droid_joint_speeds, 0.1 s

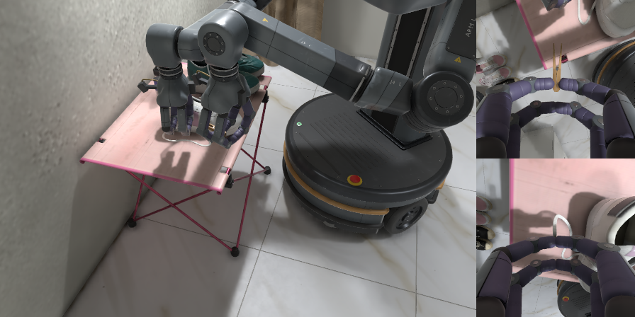R joints 41 15 -51 81 41 -98 166, 675 -56 501, 0 2 -100, -50 -86 -2, 0, tips 22 -7 157, 22 7 158, -22 7 158, -22 -7 158. L joints 39 31 -49 105 50 -107 77, 611 128 580, 0 0 -100, -91 -42 0, 5, tips 22 13 156, 22 -12 156, -22 -6 154, -22 7 154. Torso joints 364. Camera 893 790 1196, -31 -66 -69, -90 44 -2

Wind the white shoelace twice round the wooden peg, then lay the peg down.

[0.08, 0.24, 0.14, 0.43, 0.49, -0.21, -0.95, 1.00, 0.000, 0.000, 0.000, 0.000, 0.000, 0.000, 0.000, 0.000, 0.000, 0.000, 0.000, 0.000, 0.14, 0.18, -0.09, 0.23, 0.35, 0.10, 0.22, 1.00, 0.000, 0.000, 0.000, 0.000, 0.000, 0.000, 0.000, 0.000, 0.000, 0.000, 0.000, 0.000, -0.016]
